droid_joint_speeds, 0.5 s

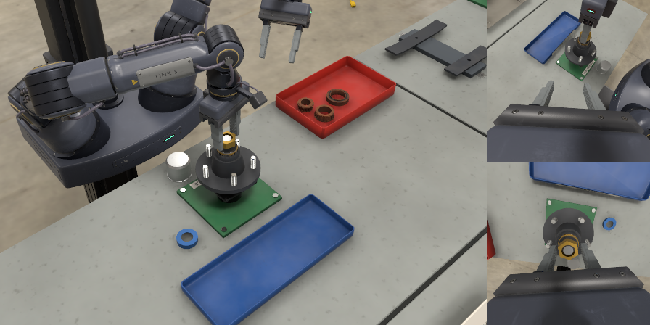R joints -6 54 61 73 -55 96 -129, 465 40 192, 0 0 -100, 25 -97 0, 48. L joints -65 -23 -59 104 -7 66 125, 392 250 271, 34 -54 -77, -85 -53 0, 58. Torso joints 494. Base. Camera 1170 -498 994, -55 45 -70, 64 76 -1

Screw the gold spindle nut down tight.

[0.00, 0.00, 0.00, 0.01, 0.00, 0.00, -0.01, 1.00, 0.00, 0.00, 0.00, 0.00, 0.00, 0.00, 0.00, 0.47, 0.000, 0.000, 0.000, 0.000]
